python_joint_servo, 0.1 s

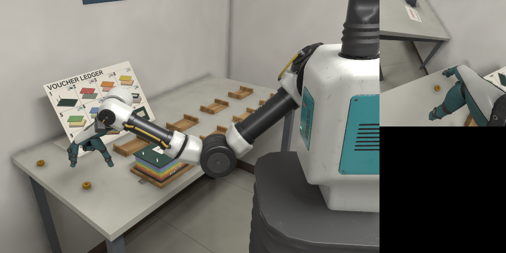R joints 44 -8 80 -8 -84 2, 642 -176 126, -1 0 -100, 100 -1 -1, 96, tips 15 -12 123, 24 104 125, 6 107 125, -10 40 67, -21 39 60. Torso joints 333. Base. Camera 250 592 651, 10 -89 -45, -99 -10 -2
arm.servo_j([0.759, -0.133, 1.389, -0.140, -1.462, 0.028])
arm.gripper.move(0.096)
arm.move_thumb(0.015, -0.012, 0.123)
arm.move_index(0.024, 0.104, 0.125)
arm.move_middle(0.006, 0.107, 0.125)
arm.move_ring(-0.010, 0.040, 0.067)
arm.move_little(-0.021, 0.039, 0.060)
torso.move(0.333)
base.move(0.000, 0.000, 0.000)

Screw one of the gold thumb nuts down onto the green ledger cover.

arm.servo_j([0.751, -0.122, 1.346, -0.130, -1.411, 0.032])
arm.gripper.move(0.092)
arm.move_thumb(0.015, -0.001, 0.124)
arm.move_index(0.024, 0.097, 0.125)
arm.move_middle(0.006, 0.099, 0.125)
